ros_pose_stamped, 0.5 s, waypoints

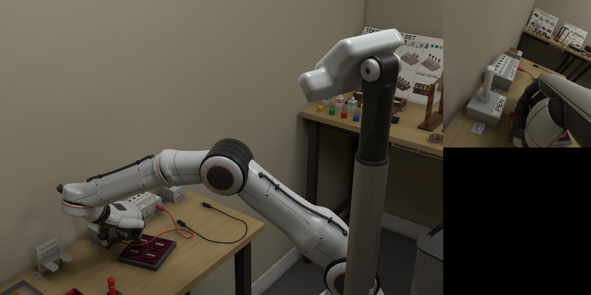R 716 221 23, 22 0 -97, 5 -100 1, 0, tips 24 53 154, 27 79 156, 9 64 89, -14 61 80, -31 59 72. Camera -497 836 1006, 68 -57 -46, -66 -75 -3
pose: {position: {x: 0.7158, y: 0.2207, z: 0.0229}, orientation: {x: 0.993, y: 0.025, z: 0.112, w: 0.001}}
gripper: {position: 0.0000}
thumb: {thumb_x: 0.0241, thumb_y: 0.0533, thumb_z: 0.1540}
index: {index_x: 0.0273, index_y: 0.0787, index_z: 0.1559}
middle: {middle_x: 0.0093, middle_y: 0.0640, middle_z: 0.0892}
ring: {ring_x: -0.0142, ring_y: 0.0608, ring_z: 0.0797}
little: {little_x: -0.0310, little_y: 0.0592, little_z: 0.0724}

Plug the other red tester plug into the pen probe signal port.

pose: {position: {x: 0.7234, y: 0.2212, z: 0.0227}, orientation: {x: 0.993, y: 0.025, z: 0.114, w: 0.000}}
thumb: {thumb_x: 0.0267, thumb_y: 0.0732, thumb_z: 0.1429}
index: {index_x: 0.0299, index_y: 0.0599, index_z: 0.1442}
middle: {middle_x: 0.0094, middle_y: 0.0640, middle_z: 0.0891}
ring: {ring_x: -0.0144, ring_y: 0.0612, ring_z: 0.0794}
little: {little_x: -0.0304, little_y: 0.0592, little_z: 0.0724}
